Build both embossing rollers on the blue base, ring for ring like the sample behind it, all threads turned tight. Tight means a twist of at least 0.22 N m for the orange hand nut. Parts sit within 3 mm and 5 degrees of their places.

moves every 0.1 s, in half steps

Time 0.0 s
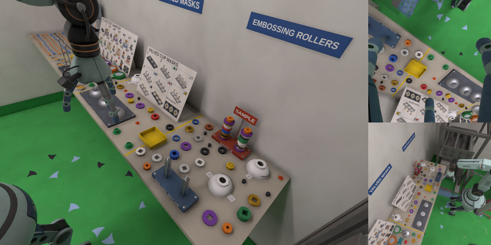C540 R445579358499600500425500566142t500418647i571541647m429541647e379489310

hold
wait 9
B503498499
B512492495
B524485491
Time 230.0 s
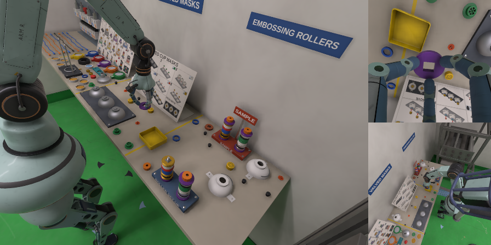C540 R469619419499600501448499585038t500474646i524513646m475514646e416496386

R547500399497510498500
R547500399497510498500
R549500400498510499500
R549500400498510499500
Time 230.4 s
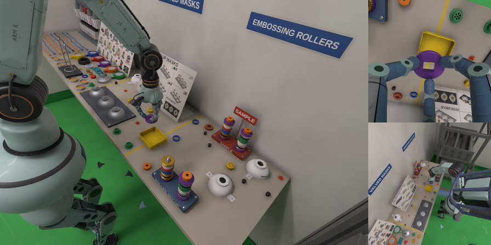C540 R479619397500600501454499589038t500474646i524513646m475514646e418495380

R549500400497510501500
R549500400497510501500
R549500400498510499500
R550500399498510499500
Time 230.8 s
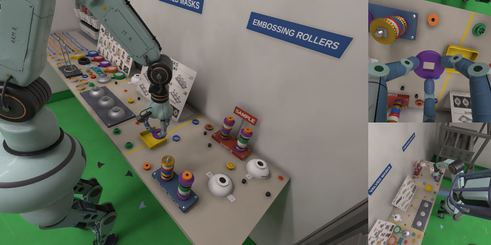C540 R490619375500600501461499592038t500474646i524513646m475514646e424497374

R548502402498508499500
R546506405497508501500
R536516430497508501500
R525524454498506499500
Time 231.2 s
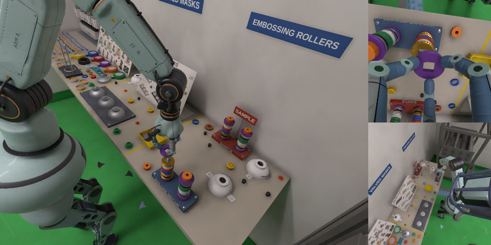C540 R498620359499600501466499594038t500474646i524513646m475514646e433501368

R512516479
hold
R500500500498500499500
R500500500
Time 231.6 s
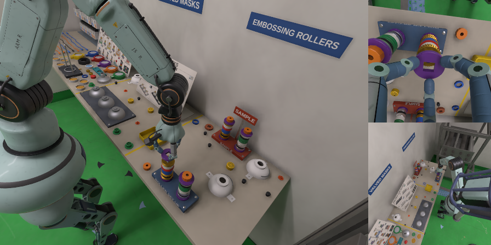C540 R499622356500600500468500595038t500474646i524513646m475514646e435502367

R500502500
R500508500
R500516500
R500520500
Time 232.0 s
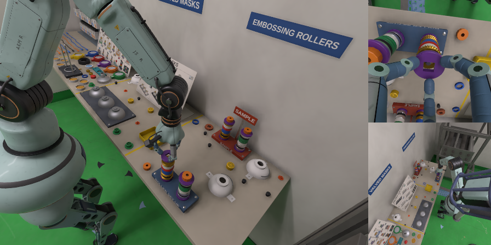C540 R499625356500600500468500595038t500474646i524513646m475514646e436502367

R500522500498500499500
R500520500
R500518500
hold
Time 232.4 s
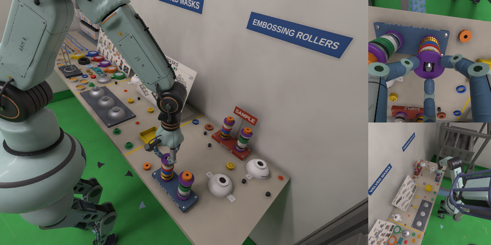C540 R499629356500600499468501595038t500474646i524513646m475514646e439504367

R500504500
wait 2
Rm514492494
Rt500506497i490495495m510495496
Rt500498500i499501499m501500499
Rt500492501i506504501m495504501
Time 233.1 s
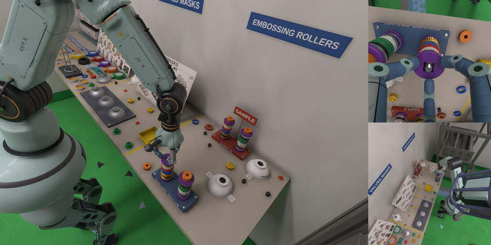C540 R499629356500600499468501595038t500473645i524513646m475513646e439504367

Rt500491501i507505501m494504501
Rm494504501
hold
hold
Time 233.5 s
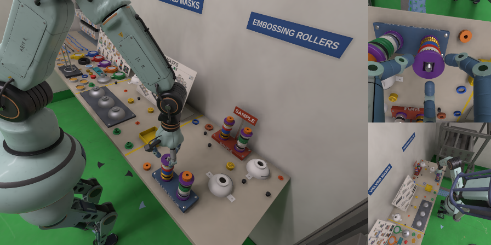C540 R499629356500600499468501595054t500465647i530517647m470518647e439504367

R499498502
R492484504
R482474510500502500500
R459484523500510500500
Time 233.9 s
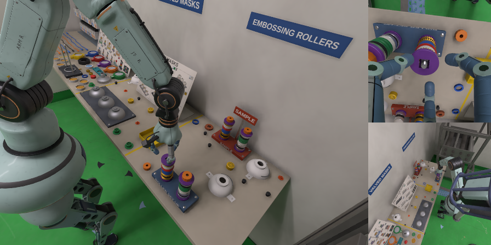C540 R496626358501600499469501595055t500465647i530518647m469518647e436502368

R436504535502518501500
R430524540502526501500
R435542536502530501500
R450560529502532501500
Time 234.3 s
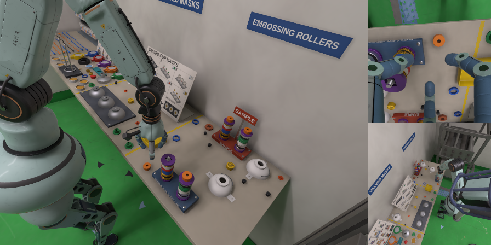C540 R482633366500600500489500599055t500465647i530518647m469518647e430499371

R465570520502532501500
R478580512500532500500
R486580507500530500500
R493568503500520500500
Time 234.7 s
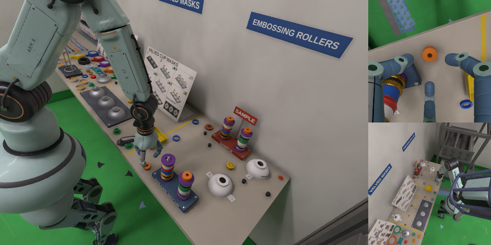C540 R477650368500600500512500599055t500465647i530518647m469518647e441506372

R500550500500508500500
R500526500
hold
hold
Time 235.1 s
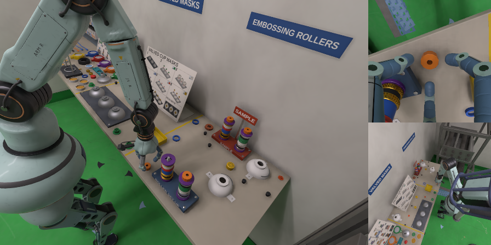C540 R477655368500600500513500599055t500465647i530518647m469518647e447511373

hold
R502514501
R503528502
R503532502
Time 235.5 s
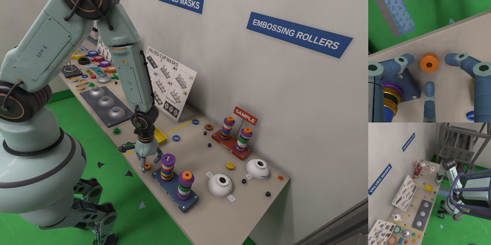C540 R478659368500600500513500599055t500465647i530518647m469518647e449513373

R500528500
R498516499
R500504500
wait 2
Rt500505500i495497500m504497500
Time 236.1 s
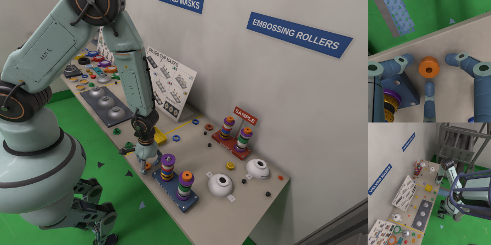C540 R478662369500600500513500599055t500465647i530518647m469518647e452516373

hold
Rt500505500m504497500
Rt500505500i495497500m504498500
Rt500505500i495497500m504498500
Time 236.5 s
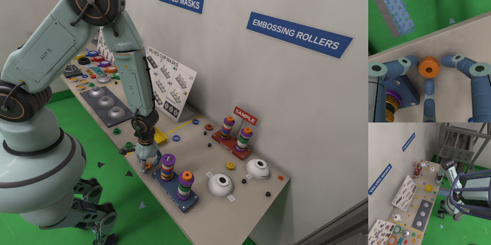C540 R478662369500600500513500599043t500471646i525515647m474515647e452516373

Rt500505500i495497500m504498500
Rt500505500i495497500m504498500
Rt500505500i495497500m504498500
Rt500505500i495497500m504498500
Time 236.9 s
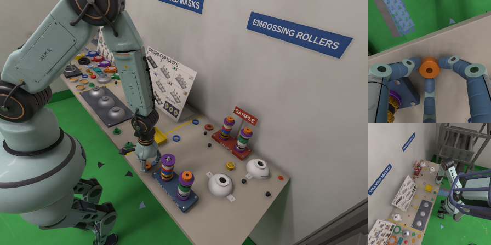C540 R478661369500600500513500599032t500476647i520512647m478512647e452516373

Rt500499500i499500500m504498500
Rt500501500i498498499m501499500
Rt500507498i491494496m507496497
Rt500512495i485491493m512493494
Ri487492493
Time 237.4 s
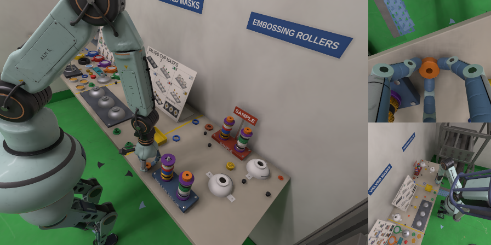C540 R478662369500600500513500599028t500478647i518511647m480511646e452516373

R500488500m511494495
R500466500t500509496
R500440500501496498500i488492494
R503418499501488498500
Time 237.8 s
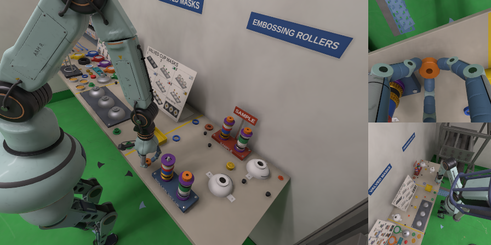C540 R478652368500600501511499599028t500478646i518511647m480511646e447510373

R508404496500480500500
R513400492499476502500t500511496i486491493m513493494
R526404486499474502500t500512495i485490492m514492493
R540412476500472500500t500513494i483489491m516491492
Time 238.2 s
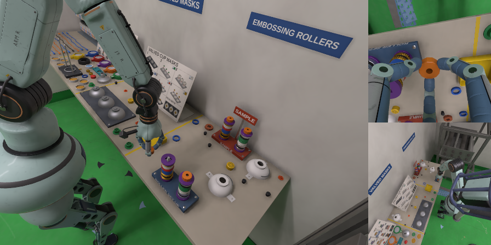C540 R482630366500600500492500600027t500478646i518511647m480511646e430499371

R555432467500472500500
R571456458500472500500
R572482459500476500500
R557500468499482502500
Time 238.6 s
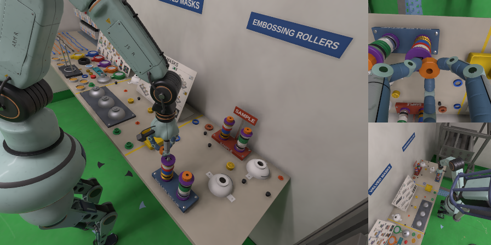C540 R496622358500600501473499596027t500478646i518511647m481511646e432500368

R535508480498490499500t500511496i486491493m513493494
Rt500509496i488492494m511494495
hold
R500498500500500500500
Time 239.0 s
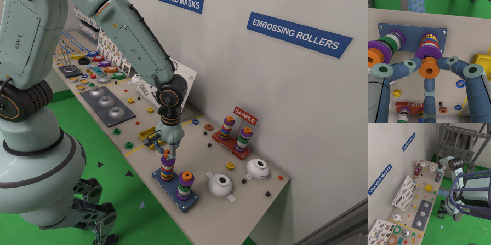C540 R499623356501600500471500596028t500478646i518511647m481511646e435502367

hold
R500500500
R500504500
R500506500
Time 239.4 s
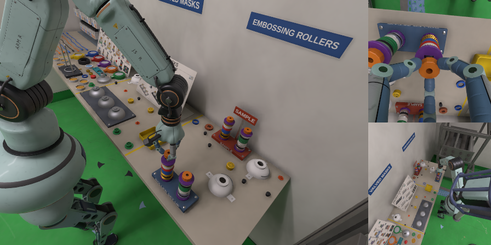C540 R499623356500600500471500596028t500478646i518511647m481511646e435502367

R500508500
R500510500
R500510500
R500510500
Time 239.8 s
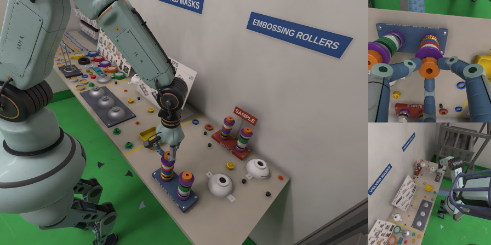C540 R499625356500600500471500596028t500478646i518511647m481511646e437503367

R500510500
R500510500499500502500
R500506500
R500500500500500500500t500511496i487492494m512493494
Rt500512496i486491494m513493494
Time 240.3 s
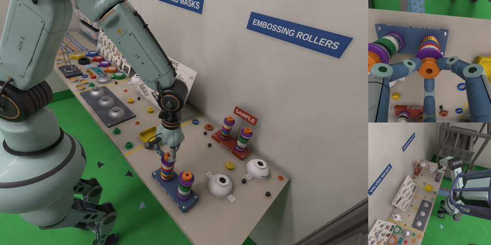C540 R499627356500600500471500596028t500478646i518510646m481511646e438503367

R500500500i486491493
hold
Rt500512495
hold
R500500500500504500500t500510496i488492494m510494495
R500500500500524500500
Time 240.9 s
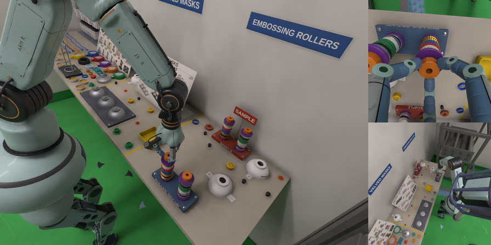C540 R499627356500600500474500597028t500478647i519510647m481511646e438503367

R499500502500548500500
R499500502501576498500
R500500500501596498500
R500500500500606500500t500511495i486492493m512492494
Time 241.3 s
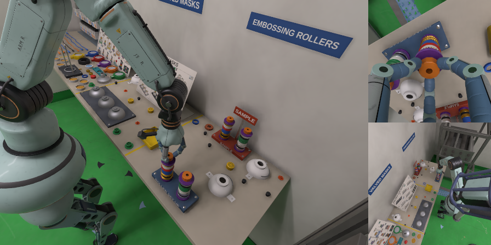C540 R499627356500600500524500597028t500478647i518510647m480511646e437503367

R500502500502606501500t500513494i485491492m514491493
R500500500503606499500t500514494i483490491m515490492
R500500500501606498500
R500500500500606500500
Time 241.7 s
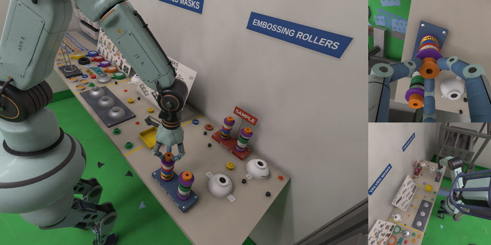C540 R499627356500600500591500541027t500478646i518511647m480511646e438503367

R500500500500608500500
R500500500501606498500
R500500500501606498500
R500500500501606498500
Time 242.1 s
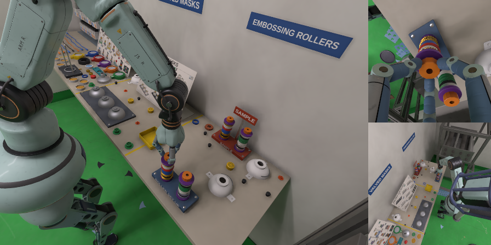C540 R500627356500600500596500472027t500479646i518511647m481511646e438503367

R500500500501606498500
R500500500503606499500
R500500500502606501500
R500500500500606500500
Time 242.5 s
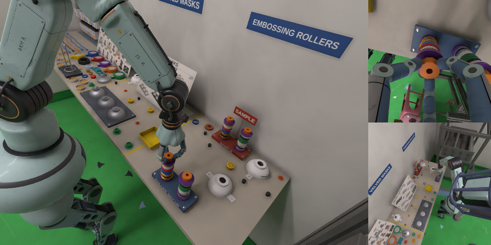C540 R500627356500600500538500407027t500479646i518511647m481511646e438504367

R498500499501606498500
R498500499501606498500
R498500499500606500500
R500500500500606500500
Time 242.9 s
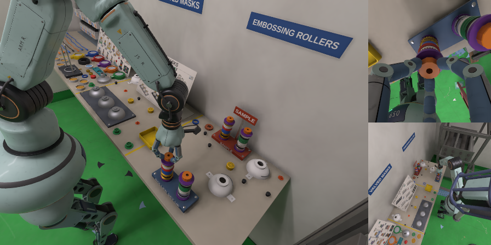C540 R500627356500600500469500405027t500478646i518510647m481511646e438503367

R498500499501606498500
R498500499501606498500
R500500500502608501500
R499500502502606501500
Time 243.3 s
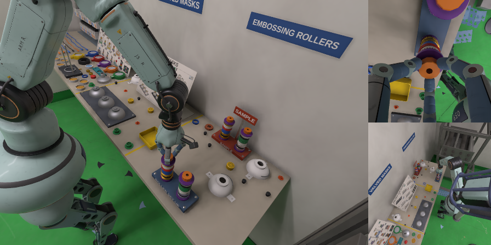C540 R500627356500600500406500466027t500478646i518510647m481511646e438503367

R497500501500594500500
R499500502500556500500
R500500500500520500500
hold
